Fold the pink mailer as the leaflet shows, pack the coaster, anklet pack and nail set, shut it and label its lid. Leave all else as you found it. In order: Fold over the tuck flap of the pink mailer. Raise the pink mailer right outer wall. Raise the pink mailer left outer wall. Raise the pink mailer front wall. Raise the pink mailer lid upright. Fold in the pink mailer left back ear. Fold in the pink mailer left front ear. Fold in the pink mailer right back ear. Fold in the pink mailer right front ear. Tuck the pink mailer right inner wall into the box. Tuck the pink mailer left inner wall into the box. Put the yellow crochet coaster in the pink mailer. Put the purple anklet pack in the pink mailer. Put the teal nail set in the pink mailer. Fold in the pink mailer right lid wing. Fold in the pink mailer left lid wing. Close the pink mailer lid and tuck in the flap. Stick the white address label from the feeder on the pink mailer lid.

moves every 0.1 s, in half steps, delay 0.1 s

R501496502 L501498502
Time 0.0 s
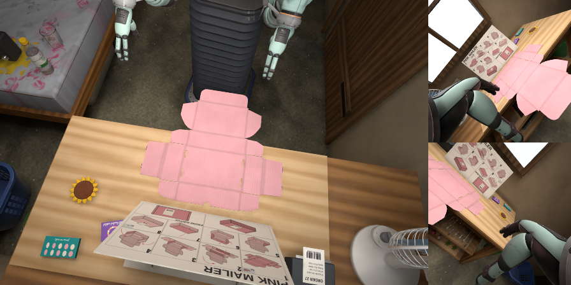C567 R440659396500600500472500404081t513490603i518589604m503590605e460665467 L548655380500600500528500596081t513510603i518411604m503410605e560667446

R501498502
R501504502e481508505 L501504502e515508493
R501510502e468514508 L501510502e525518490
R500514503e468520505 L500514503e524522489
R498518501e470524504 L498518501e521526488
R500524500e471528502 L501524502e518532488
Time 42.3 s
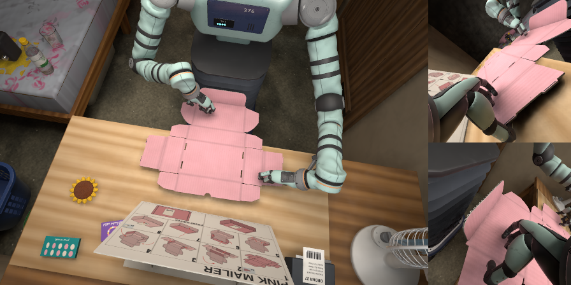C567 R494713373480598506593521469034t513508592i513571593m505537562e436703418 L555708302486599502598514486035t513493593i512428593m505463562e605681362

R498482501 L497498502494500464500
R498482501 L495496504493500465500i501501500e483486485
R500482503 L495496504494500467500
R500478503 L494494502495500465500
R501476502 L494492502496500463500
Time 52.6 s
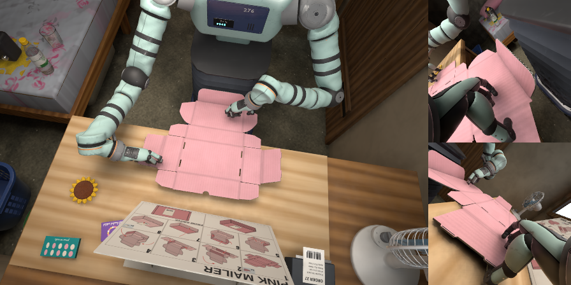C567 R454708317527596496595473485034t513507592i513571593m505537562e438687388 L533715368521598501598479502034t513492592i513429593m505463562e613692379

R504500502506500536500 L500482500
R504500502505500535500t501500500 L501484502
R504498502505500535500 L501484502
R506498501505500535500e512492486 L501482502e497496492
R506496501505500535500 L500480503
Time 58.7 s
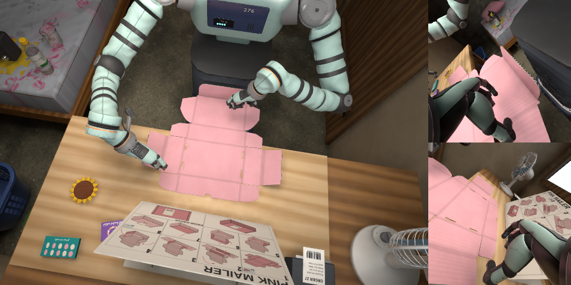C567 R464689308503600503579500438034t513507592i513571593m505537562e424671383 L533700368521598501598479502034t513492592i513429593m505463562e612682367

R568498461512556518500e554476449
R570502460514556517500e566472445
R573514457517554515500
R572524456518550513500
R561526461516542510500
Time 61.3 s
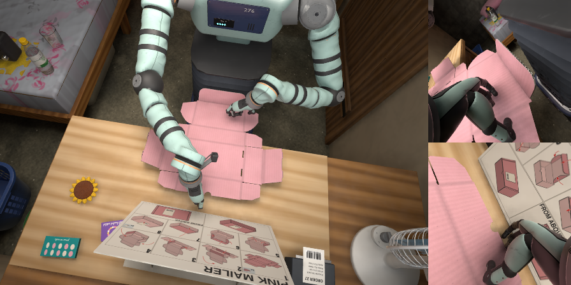C567 R493708293493595530520531407034t513507593i513571593m505537562e455665366 L534716368521598501598479503034t513492592i513429593m505463562e614693380

R502498529t499501500
R503498533
R502496532
R501496520
hold
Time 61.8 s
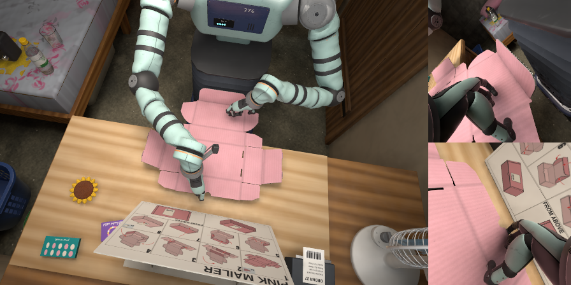C567 R494708299493595530519531407034t512508593i513572593m505537562e450669369 L534715369521598501598479503034t513492592i513429593m505463562e614693380

hold
R500498503488500497500i500499500 L498490501e496502498
R501500504478500495500m499500501 L498482501
R498502507472500494500 L498478501
R498504507468500492500 L498478501
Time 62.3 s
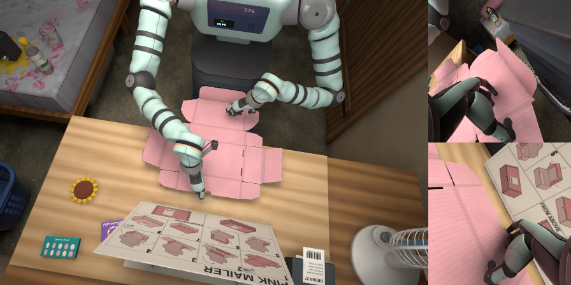C567 R494708299496598519520520404033t512508593i513571593m505537562e448672371 L534713368521598501598479503034t513492592i513429593m505463562e614692379

R498504507468500492500t500499500 L500478503
R499504506467500493500 L501478502
R499502506467500493500t501499500m501500500 L500472500
R499500508467500493500i501498499 L498464501
R499496508465500492500 L500456503e495476468
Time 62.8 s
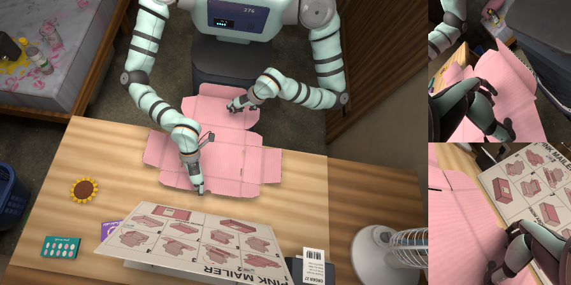C567 R494709299502599489520489403034t512507592i513572594m505537563e440681380 L534707368521598501598479503034t513492592i513428593m505463562e614688374

R499494508465498492500 L502450499e497470467
R499494508469498494500t501500501i500497498m500500499 L504454476500506503500e503470472
R499494508475500494500 L509462450499512506500e509476483
R499496506483500495500 L516470421501516507500e510484490
L520474400502520509500e504486492
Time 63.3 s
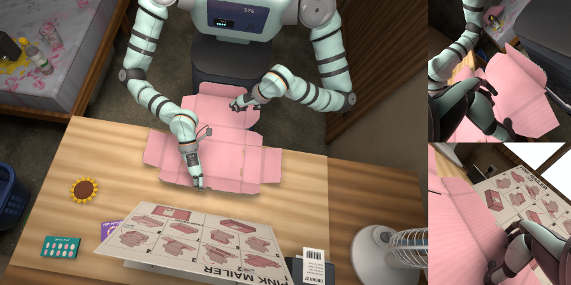C567 R494708300507593465520464409034t512508592i513572593m505537562e435688389 L535696360518598499598482497034t513492592i513428593m505463562e614681367

L519478395500522510500e496488488
Rt502500502i499496499 L518480401500522510500e489486483
L515484422499516508500e485488481
L509486447498510504500e486490486
L504492473498506501500e490494490
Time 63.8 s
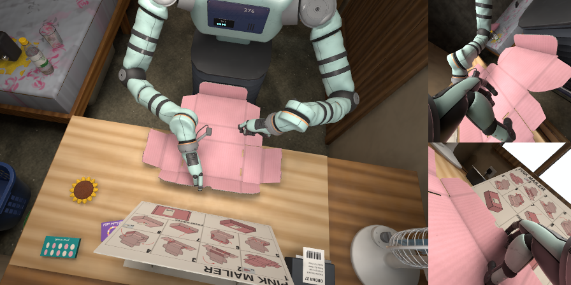C567 R494708300507593464520463409034t512507592i512572593m505537562e435688390 L540691334509600499597491479034t513492592i513428593m505463562e613676362

Ri500496499
hold
Rm499500501
Rt503500501
Lt513493503i500495501m500500505
Lt533477502i502478503m499491526
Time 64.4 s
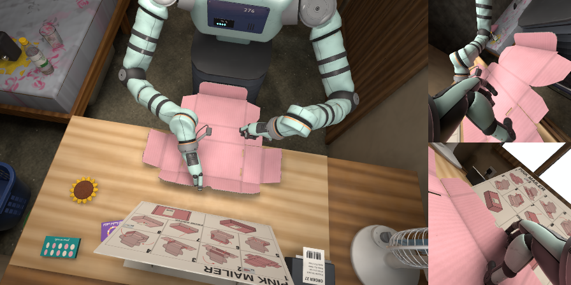C567 R494708300507593464520463409034t512507593i512571593m505536562e435688390 L540691333509600498597491478034t513492592i513428593m505463562e613676362

Lt545458492i504464498m498455543
Ri501496499 Lt536443477i506460489m498418525
Lt509440468i507474488m500416498
Lt491455473i506489492
Rt502500500 Lt487477484i504495495m501487492
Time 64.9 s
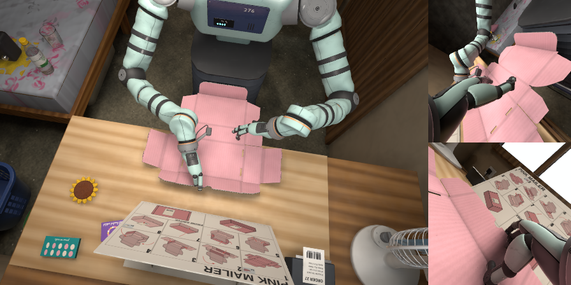C567 R494708300507593464520463409034t513507593i513571593m504536563e435688390 L540691333509600498597491478036t564437576i518385587m503392602e613676362

Rm501500500 Lt490494499i503500500m500506504
Lt494506509i502507507m500546517
Ri500497498 Lt490512515i502520516m500581495
Lt482516515i501523516m501580462
Lt480514510m503548449
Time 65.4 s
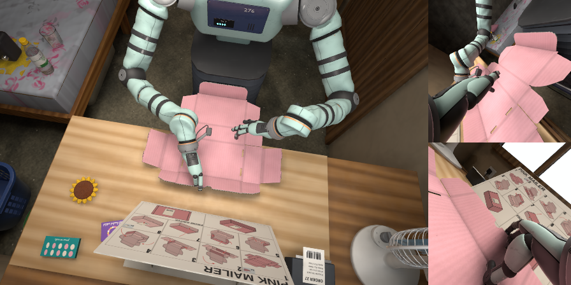C567 R494708300507593464520463409034t513507592i513571593m505536562e435688390 L540691333509600498597491478004t547420570i523389591m502418606e613676362

Rt502501501 Lt485506503
Ri500496499m500501500 Lt494502499i500504502
Lt499503501m499500495
L498498497t500503501
L489504480500504503500t500503501
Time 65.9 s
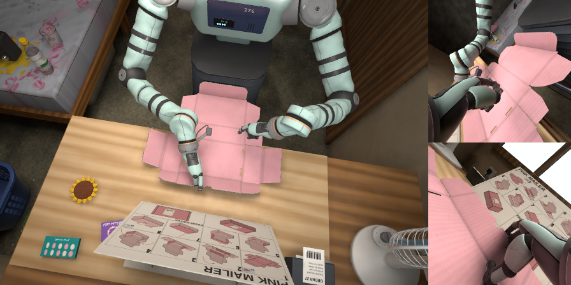C567 R494708300507593464520463409034t513508592i512571593m505537562e435688390 L540691333509600498597491478000t528432578i524407602m505466555e613676362

Rt503500501i501496499 L478512459501508507500t499501500
L465522441503512510500
L459536433502512512500
L465552456501508507500e439526500
Rm501500501 L477562487
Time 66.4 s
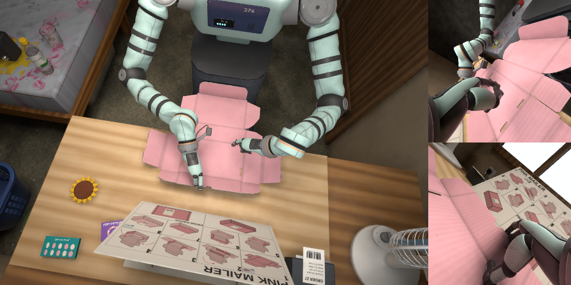C567 R494708300507593464520463409034t514507592i513571593m505537562e435688390 L532698319501600500595499469000t527434579i524408602m504467553e599679359

L488552502
L497538502
Ri500495499 L501526502498500501500
L500520503
L500514503i500500499
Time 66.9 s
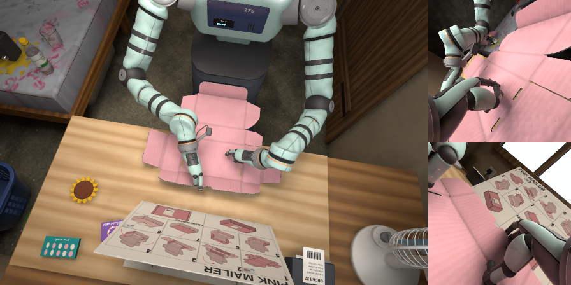C567 R494708300507593464520463409034t514507592i513571593m506536562e435688390 L530709318500600500595500468000t527434579i524407602m504467553e596684362

Rt502500500
Li501502500
hold
R500500503t502500500i501496498m499501501 Li500503502
R501494514503502500500 Li500504502
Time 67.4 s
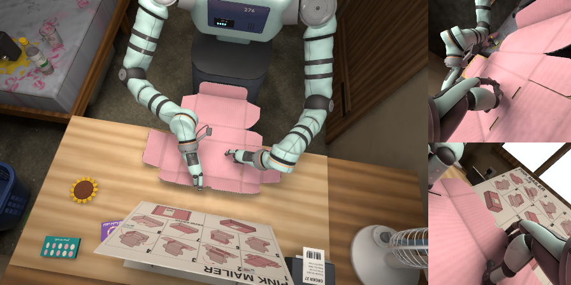C567 R494708300507593464520463409034t515508592i512571593m506536563e435688390 L530710318497600501595503468000t527434579i524405600m504467553e596685363

R504490527
R508484529490500497500t499500500 Li499504502
R509484531478500495500t497500500
R509486537478500495500i502493499m500500499 Li498504502
R510488541486498496500i502492499m500500499 Li498505502
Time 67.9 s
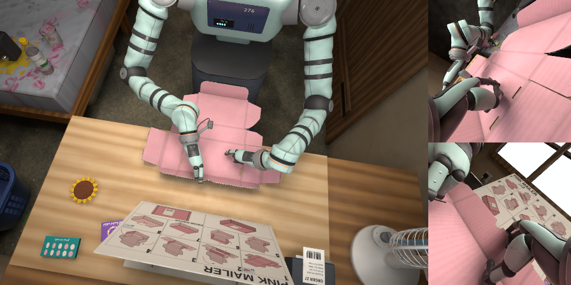C567 R495705306508589456517455412035t514508592i512574593m505537563e434691395 L530710318497600501595503468000t527434579i526406601m504467553e596685363

R507492541500498500500t499500500e492506516 Li498506502
R506494539511498504500i502490499 Li498506503
R507498538519498505500m500500501 Li498506503
R507502538527498504500i503487498 Li498507503
R505506532531500506500 Li498506502
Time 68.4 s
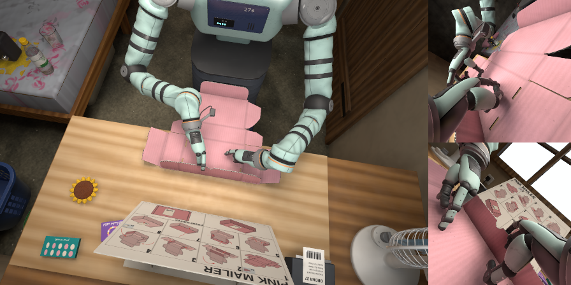C567 R496703317507592462518461410036t513508592i511577593m505535561e433694400 L530710318497600501595503468000t527434579i525406602m504467553e596685363

R506508526532498508500i504484498m500501502 Li498505502
R503508520531498506500i504483497 Li498506502
R503506513524498504500i502488498m500502502
R502504509515498503500m500501500 Li498508502
R501502507 Li497507503
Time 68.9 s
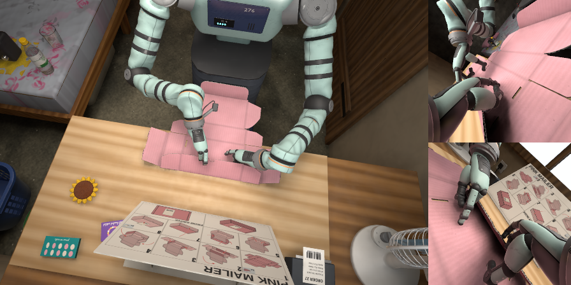C567 R497704323503599485519484403033t513508592i513570592m505537563e438693395 L530710318497600501595503468000t527434579i525406601m504467553e596685363

Li497508503
Li497509503
Ri502490499 Li497508503
Ri501490499 Li497509503
Ri501490500 Li496509503
Li496510503
hold
hold
Ri502490499 Li497510503
hold
Li497511503
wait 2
